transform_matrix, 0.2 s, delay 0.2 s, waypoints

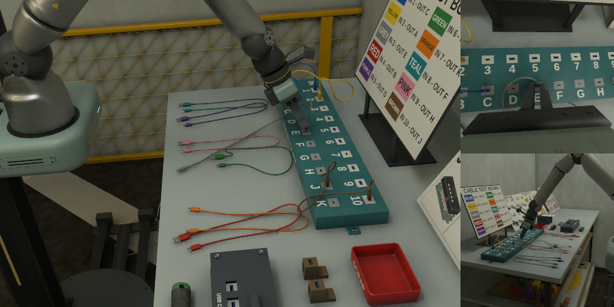R 650 -35 61, 45 -12 -89, 1 -99 14, 10. Camera 432 -1041 656, 3 83 -55, 100 -7 -5
matrix: 0.894 0.006 0.447 0.650 0.068 -0.990 -0.124 -0.035 0.442 0.142 -0.886 0.061; gripper: 0.010

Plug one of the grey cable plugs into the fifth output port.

matrix: 0.849 0.000 0.529 0.647 0.057 -0.994 -0.092 -0.030 0.526 0.109 -0.844 0.057; gripper: 0.000
